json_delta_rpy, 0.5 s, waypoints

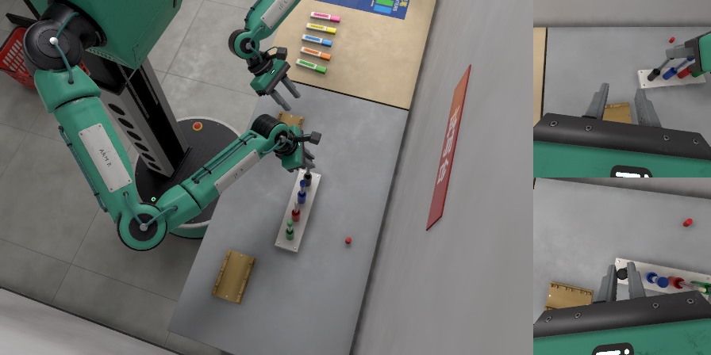R 596 -77 1026, 45 23 -86, 46 -89 0, 16. L 480 53 1075, 70 -10 -70, -14 -99 0, 40. Base. Camera 758 -579 2142, -21 34 -92, 90 43 -4

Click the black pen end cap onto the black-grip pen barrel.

{"right": {"position": {"x": 0.0, "y": -0.6, "z": -13.4}, "rotation": {"roll": -0.2, "pitch": 0.2, "yaw": 0.0}, "grip": 0.00}, "left": {"position": {"x": -0.1, "y": 0.0, "z": -0.1}}}
